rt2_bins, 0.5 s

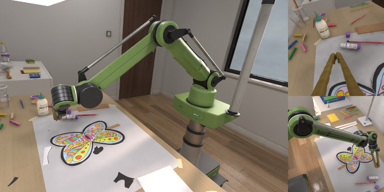R 943 -226 813, -1 -71 -71, -100 1 0, 0. Camera 1068 626 1263, -58 -73 -35, -80 59 11

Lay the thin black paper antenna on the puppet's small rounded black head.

0 122 139 132 128 128 135 255
